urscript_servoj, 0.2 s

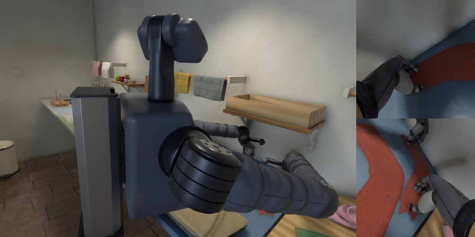R joints 70 5 -82 54 74 -46 -6, 644 80 16, 0 -1 -100, 59 81 0, 42, tips 15 18 124, 21 75 126, 4 75 125, -12 76 122, -28 78 109. L joints 59 39 -62 68 34 -65 58, 694 338 20, 0 0 -100, -90 -44 0, 38, tips 15 -21 124, 21 -73 125, 4 -73 125, -12 -74 122, -28 -76 109. Torso joints 669. Base. Camera -90 -495 556, 35 90 -27, 94 -35 5
servoj([1.2152, 0.0830, -1.4353, 0.9466, 1.2861, -0.8077, -0.1126]) # right
rq_move(144) # right
set_thumb([0.015, 0.018, 0.124]) # right
set_index([0.021, 0.075, 0.126]) # right
set_middle([0.004, 0.075, 0.125]) # right
set_ring([-0.012, 0.076, 0.122]) # right
set_little([-0.028, 0.078, 0.109]) # right
servoj([1.0248, 0.6735, -1.0862, 1.1940, 0.6010, -1.1405, 1.0205]) # left
rq_move(155) # left
set_thumb([0.015, -0.021, 0.124]) # left
set_index([0.021, -0.073, 0.125]) # left
set_middle([0.004, -0.073, 0.125]) # left
set_ring([-0.012, -0.074, 0.122]) # left
set_little([-0.028, -0.076, 0.109]) # left
set_torso([0.669])
set_base([0.000, 0.000, 0.0000])

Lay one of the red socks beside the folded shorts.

servoj([1.2104, 0.0768, -1.4345, 0.9327, 1.2884, -0.8042, -0.1226]) # right
set_index([0.021, 0.075, 0.125]) # right
set_middle([0.004, 0.076, 0.126]) # right
servoj([1.0238, 0.6703, -1.0864, 1.1862, 0.6005, -1.1356, 1.0186]) # left
rq_move(154) # left
set_thumb([0.015, -0.020, 0.124]) # left
set_index([0.021, -0.074, 0.125]) # left
set_base([0.000, 0.000, -0.0004])
